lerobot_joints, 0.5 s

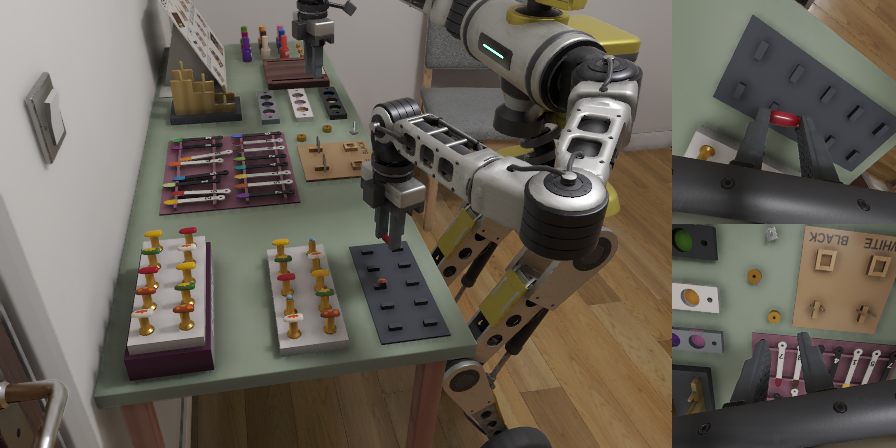R joints 105 79 -93 116 -82 100 -157, 360 -350 182, 0 0 -100, -26 97 0, 27. L joints 80 51 -86 125 83 -91 90, 349 170 78, 0 0 -100, -28 96 0, 28. Torso joints 366. Base. Camera 627 886 636, -21 -79 -57, -97 25 1
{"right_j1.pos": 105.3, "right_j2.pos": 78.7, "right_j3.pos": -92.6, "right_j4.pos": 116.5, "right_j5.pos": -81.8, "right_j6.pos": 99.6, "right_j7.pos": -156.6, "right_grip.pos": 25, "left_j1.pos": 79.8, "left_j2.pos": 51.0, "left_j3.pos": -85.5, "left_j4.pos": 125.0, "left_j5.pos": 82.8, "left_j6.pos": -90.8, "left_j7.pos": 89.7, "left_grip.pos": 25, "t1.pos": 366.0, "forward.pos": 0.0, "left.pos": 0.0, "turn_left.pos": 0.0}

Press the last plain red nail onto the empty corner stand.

{"right_j1.pos": 105.2, "right_j2.pos": 78.7, "right_j3.pos": -92.6, "right_j4.pos": 116.4, "right_j5.pos": -81.9, "right_j6.pos": 99.5, "right_j7.pos": -156.6, "right_grip.pos": 25, "left_j1.pos": 82.8, "left_j2.pos": 44.7, "left_j3.pos": -86.7, "left_j4.pos": 116.2, "left_j5.pos": 84.8, "left_j6.pos": -90.9, "left_j7.pos": 44.6, "left_grip.pos": 1, "t1.pos": 366.4, "forward.pos": -0.1, "left.pos": 0.0, "turn_left.pos": 0.0}
